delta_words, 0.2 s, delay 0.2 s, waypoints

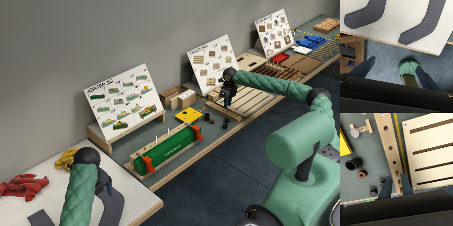R 323 1184 1756, -1 100 0, 72 0 69, 24. L -300 990 848, 0 100 0, 72 0 70, 110. Base. Camera 1264, -2 58 82, 100 3 0

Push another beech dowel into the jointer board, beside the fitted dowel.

R left 1 down 23 away 1 tipright 1 L right 0 tipaway 0 B500500500
